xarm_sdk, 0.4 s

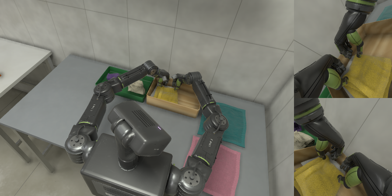R 689 -49 80, -3 23 -97, 91 41 7, 21, tips 15 30 124, 21 66 126, 4 66 125, -12 65 122, -28 67 109. L 688 30 77, 4 -3 -100, -86 51 -5, 20, tips 15 -32 124, 21 -66 126, 4 -66 126, -13 -66 122, -27 -68 110. Base. Camera -237 -132 972, 64 19 -74, 31 -95 3
right.set_servo_cartesian([688.5, -48.7, 79.5, 176.1, -12.6, 115.1])
right.set_gripper_position(186)
right.move_thumb(15.3, 29.9, 123.8)
right.move_index(21.0, 65.8, 125.6)
right.move_middle(4.1, 66.0, 124.8)
right.move_ring(-12.4, 65.3, 121.6)
right.move_little(-27.5, 67.1, 108.9)
left.set_servo_cartesian([687.7, 29.6, 76.7, -177.2, -0.1, -120.6])
left.set_gripper_position(173)
left.move_thumb(15.2, -31.5, 123.9)
left.move_index(20.7, -66.2, 125.7)
left.move_middle(3.9, -66.0, 125.5)
left.move_ring(-12.8, -65.7, 122.0)
left.move_little(-27.5, -67.7, 109.6)
base.move(0.0, 0.0, 0.0)

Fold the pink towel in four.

right.set_servo_cartesian([680.2, -52.1, 118.2, 176.1, -12.6, 115.1])
right.set_gripper_position(216)
right.move_thumb(15.3, 26.9, 124.2)
right.move_index(21.0, 66.0, 126.1)
right.move_middle(4.1, 66.8, 124.8)
right.move_ring(-12.4, 66.9, 121.6)
right.move_little(-27.5, 68.6, 108.9)
left.set_servo_cartesian([680.7, 33.6, 114.0, -177.2, 0.0, -120.6])
left.set_gripper_position(215)
left.move_thumb(15.1, -27.8, 124.6)
left.move_index(20.8, -66.1, 126.0)
left.move_middle(3.7, -65.9, 125.9)
left.move_ring(-12.8, -66.5, 122.0)
left.move_little(-27.5, -68.4, 109.6)
